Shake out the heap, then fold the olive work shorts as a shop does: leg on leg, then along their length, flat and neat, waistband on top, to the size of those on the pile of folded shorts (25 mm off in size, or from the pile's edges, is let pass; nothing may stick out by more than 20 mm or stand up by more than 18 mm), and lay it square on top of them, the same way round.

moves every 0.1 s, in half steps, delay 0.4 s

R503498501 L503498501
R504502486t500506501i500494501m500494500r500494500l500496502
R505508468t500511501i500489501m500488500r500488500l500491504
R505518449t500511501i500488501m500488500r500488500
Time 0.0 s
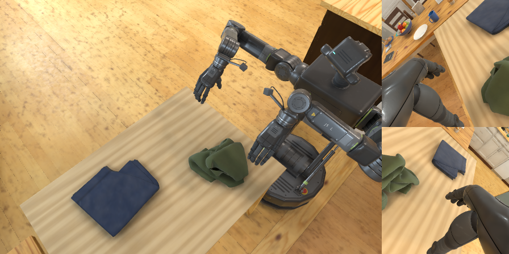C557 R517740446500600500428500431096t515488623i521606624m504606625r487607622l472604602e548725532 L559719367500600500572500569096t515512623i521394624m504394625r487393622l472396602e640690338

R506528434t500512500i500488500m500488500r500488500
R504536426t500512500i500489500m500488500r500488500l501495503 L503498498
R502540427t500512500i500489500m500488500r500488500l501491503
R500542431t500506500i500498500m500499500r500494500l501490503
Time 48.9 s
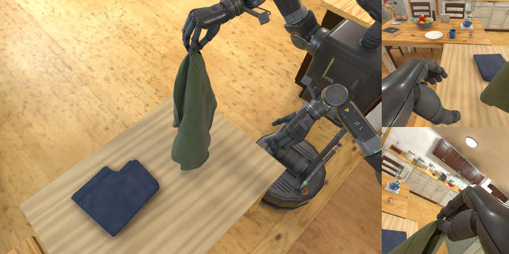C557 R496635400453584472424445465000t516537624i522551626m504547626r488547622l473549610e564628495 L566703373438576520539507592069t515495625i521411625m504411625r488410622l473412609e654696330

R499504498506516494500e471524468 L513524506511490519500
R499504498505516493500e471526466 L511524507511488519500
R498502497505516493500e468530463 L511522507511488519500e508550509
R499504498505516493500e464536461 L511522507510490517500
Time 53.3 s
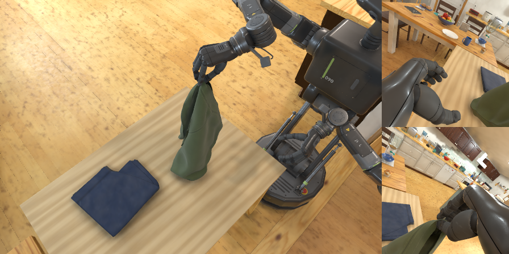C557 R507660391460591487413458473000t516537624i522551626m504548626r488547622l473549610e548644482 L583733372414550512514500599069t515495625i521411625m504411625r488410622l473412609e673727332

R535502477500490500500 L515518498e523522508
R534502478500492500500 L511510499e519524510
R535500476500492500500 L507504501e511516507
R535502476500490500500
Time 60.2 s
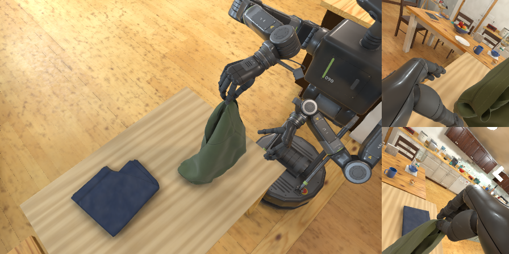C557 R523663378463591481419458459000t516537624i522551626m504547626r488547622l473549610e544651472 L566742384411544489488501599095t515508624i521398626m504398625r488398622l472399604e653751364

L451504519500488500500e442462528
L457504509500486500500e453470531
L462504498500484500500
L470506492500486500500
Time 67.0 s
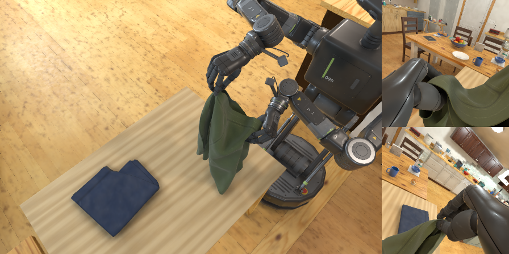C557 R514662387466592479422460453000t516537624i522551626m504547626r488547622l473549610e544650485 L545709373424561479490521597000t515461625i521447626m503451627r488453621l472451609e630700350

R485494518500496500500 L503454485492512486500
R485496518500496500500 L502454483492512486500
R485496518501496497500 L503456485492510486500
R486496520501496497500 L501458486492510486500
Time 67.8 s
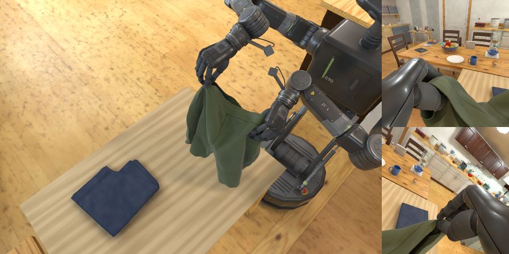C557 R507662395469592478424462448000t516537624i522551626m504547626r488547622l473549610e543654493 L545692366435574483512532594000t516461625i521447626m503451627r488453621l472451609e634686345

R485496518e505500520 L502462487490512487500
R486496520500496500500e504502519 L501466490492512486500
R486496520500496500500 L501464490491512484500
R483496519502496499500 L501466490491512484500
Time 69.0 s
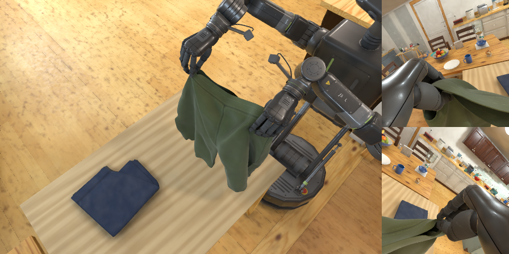C557 R495662406472593477428464441000t516537624i522551626m504547626r488547622l473549610e543657503 L544674359457588482545538581000t516460625i521447626m503451626r488453621l472451609e637669345

R486496520500494500500 L499486494490512487500
R486496520 L500486496490512487500
R487496517502496499500 L500490496492512486500
R489496513 L501492497492512486500e497482511
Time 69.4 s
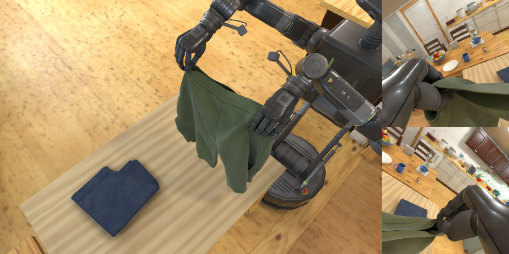C557 R491662410473594477430465438000t516537624i522551626m504547626r488547622l473549610e543658505 L543671358465592481555537575000t516460625i521446626m503451626r488453621l472451609e637665347

R494496510500498500500 L502496499493510488500
R500496504500498500500 L503496498496506493500
L504498500498502497500
hold
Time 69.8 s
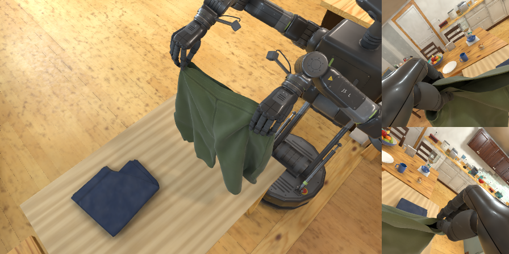C557 R488662413475594477431465436000t516537624i522551626m504547626r488547622l473549610e543659506 L542669357472593478565535567000t516460625i521446626m503451626r488453621l472451609e637663349

hold
hold
L504496500
hold
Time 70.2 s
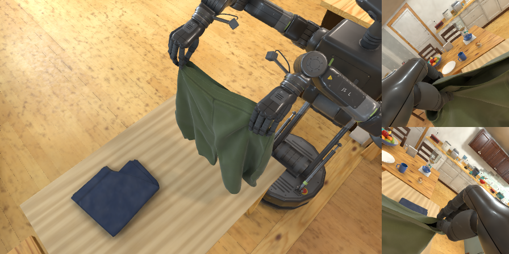C557 R487662414475594476432466435000t516537624i522551626m504547626r488547622l473549610e543660506 L542669357475594476568534565000t516460625i521446626m503451626r488453621l472451609e637662349

hold
hold
hold
hold
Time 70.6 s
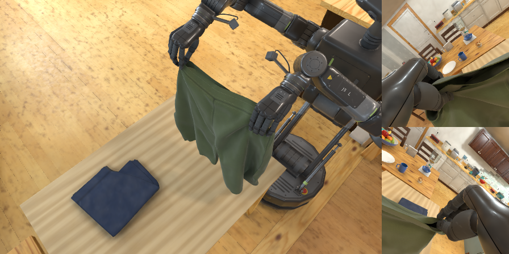C557 R487662414475594476432466435000t516537624i522551626m504547626r488547622l473549610e543660506 L542669357475594476568534565000t516460625i521446626m503451626r488453621l472451609e637662349

hold
hold
hold
hold
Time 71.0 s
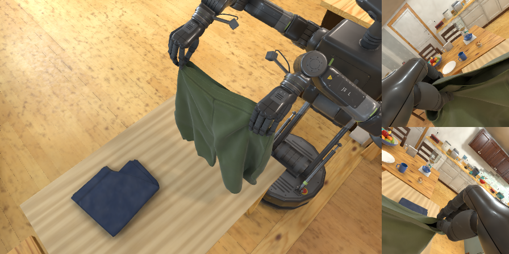C557 R487662414475594476432466435000t516537624i522551626m504547626r488547622l473549610e543660506 L542669357475594476568534565000t516460625i521446626m503451626r488453621l472451609e637662349

hold
hold
hold
hold
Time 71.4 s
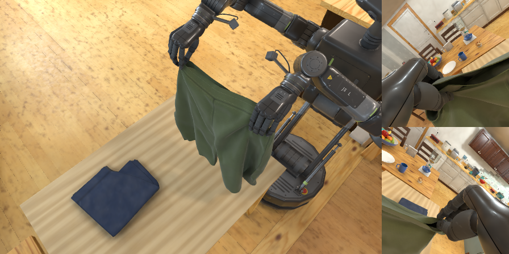C557 R487662414475594476432466435000t516537624i522551626m504547626r488547622l473549610e543660506 L542669357475594476568534565000t516460625i521446626m503451626r488453621l472451609e637662349

hold
hold
hold
hold
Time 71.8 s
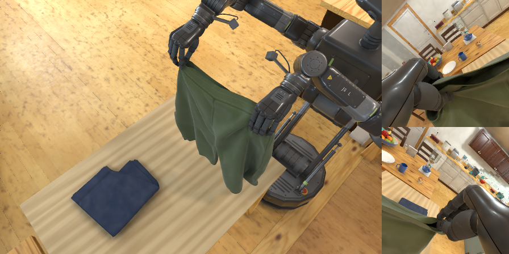C557 R487662414475594476432466435000t516537624i522551626m504547626r488547622l473549610e543660506 L542669357475594476568534565000t516460625i521446626m503451626r488453621l472451609e637662349

hold
hold
hold
hold
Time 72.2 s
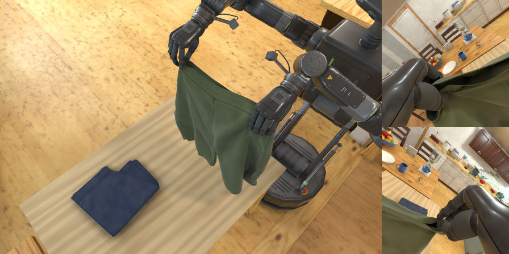C557 R487662414475594476432466435000t516537624i522551626m504547626r488547622l473549610e543660506 L542669357475594476568534565000t516460625i521446626m503451626r488453621l472451609e637662349

hold
hold
hold
hold
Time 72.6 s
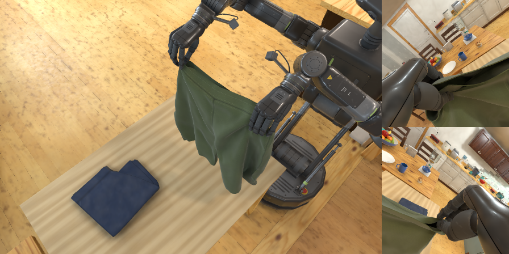C557 R487662414475594476432466435000t516537624i522551626m504547626r488547622l473549610e543660506 L542669357475594476568534565000t516460625i521446626m503451626r488453621l472451609e637662349

hold
hold
hold
hold
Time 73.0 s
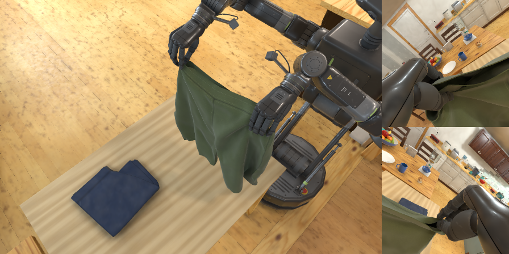C557 R487662414475594476432466435000t516537624i522551626m504547626r488547622l473549610e543660506 L542669357475594476568534565000t516460625i521446626m503451626r488453621l472451609e637662349

hold
hold
Re494512497
Re489522493
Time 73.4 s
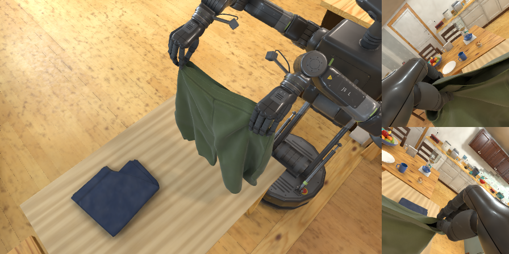C557 R487662414475594476432466435000t516537624i522551626m504547626r488547622l473549610e543660506 L542669357475594476568534565000t516460625i521446626m503451626r488453621l472451609e637662349

Re487526489
Re487528489
Re487530489
Re488528486
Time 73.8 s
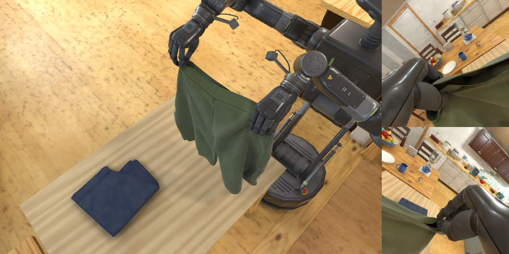C557 R487662414475594476432466435000t516537624i522551626m504547626r488547622l473549610e542662506 L542669357475594476568534565000t516460625i521446626m503451626r488453621l472451609e637661349

Re489526485
hold
hold
hold
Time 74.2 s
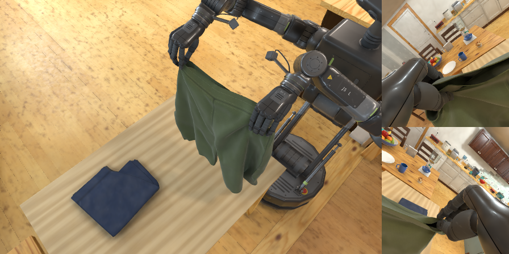C557 R487662414475594476432465435000t516537624i522551626m504547626r488547622l473549610e539667503 L542669357475594476568534565000t516460625i521446626m503451626r488453621l472451609e637661349

hold
hold
hold
R503496498 L505498497 B500499500
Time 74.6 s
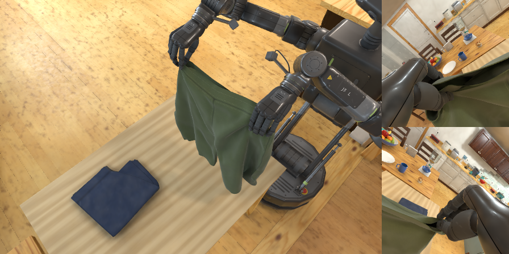C557 R487662414475594476432466435000t516537624i522551626m504547626r488547622l473549610e539669502 L542669357475594476568534565000t516460625i521446626m503451626r488453621l472451609e637662349

R507496496 L508498493 B500497500
R508496493 L509496492 B499496500
R509498492 L509496492 B499495500
R511496491 L511496491 B499494500
R515496487 L514496485 B499492500
R513496483 L515498482 B498491500
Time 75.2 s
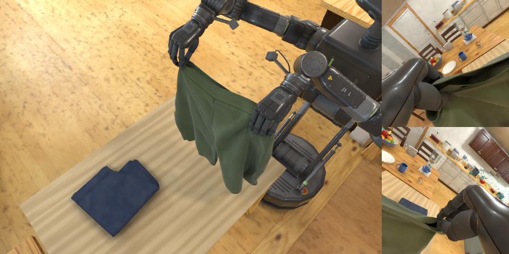C557 R487662414475594476432466435000t516537624i522551626m504547626r488547622l473549610e538669502 L542669356475594476568534565000t516460625i521446626m503451626r488453621l472451609e637662349

R515498482 L515498482 B498490500
R517496481 L517496481 B498489500
R519496480 L519496480 B498488500
R519496477e495502480 L519496477 B497487500
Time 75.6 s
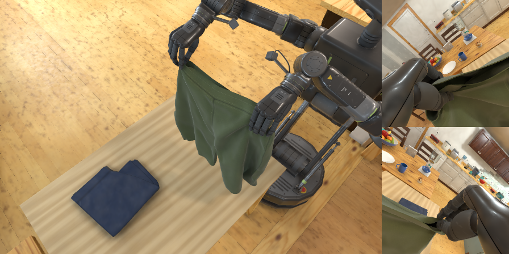C557 R487662414475594476432466435000t516537624i522551626m504547626r488547622l473549610e536668504 L542669357475594476568534565000t516460625i521446626m503451626r488453621l472451609e637662350

R521496476e495502480 L520496475 B497486500
R520496475 L520496475 B497486500
R520496475 L522498474 B498485500
R523498471 L523498471 B497484500
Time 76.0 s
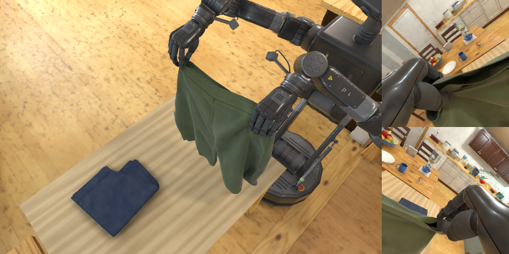C557 R487662414475594476432466435000t516537624i522551626m504547626r488547622l473549610e533667505 L542669357475594476568534565000t516460625i521446626m503451626r488453621l472451609e637663351

R523498471 L523496471 B497483500
R522498474 L524496473 B497483500
R524494473 L525496472 B497483500
R524496470 L524498470 B497483500
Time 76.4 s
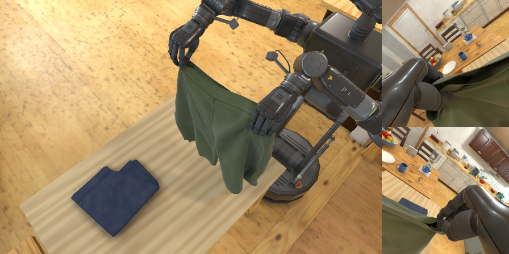C557 R488662414475594476432466435000t516537624i522551626m504547626r488547622l473549610e529666507 L543669356475594476568534565000t516460625i521446626m503451626r488453621l472451609e638664353

R526496469 L524498470 B497483500
R526496469 L523496468e524498486 B497483500
R524496470 L523496468 B497482500
R521496472e499500470 L523496471 B497483500
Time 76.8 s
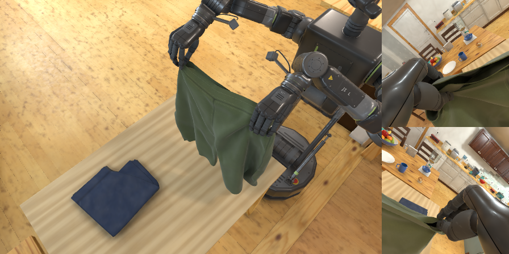C557 R487662414475594476432466435000t516537624i522551626m504547626r488547622l473549610e525664509 L542669357475594476568534565000t516460625i521446626m503451626r488453621l472451609e638666355

R521496472 L524496473 B497483500
R521498472 L524496473 B497484500
R524496473 L524496470 B497484501
R522496474 L522498474 B497485501
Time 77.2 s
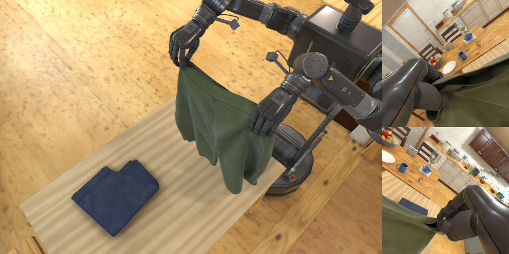C557 R488662414475594476432465435000t516537624i522551626m504547626r488547622l473549610e521663510 L542669356475594476568534565000t516460625i521446626m503451626r488453621l472451609e639666358

R521496476 L520498475 B497486500
R519496477 L519496477 B498487499
R518496478 L519496477 B498487500
R518498478 L516496479 B498488500
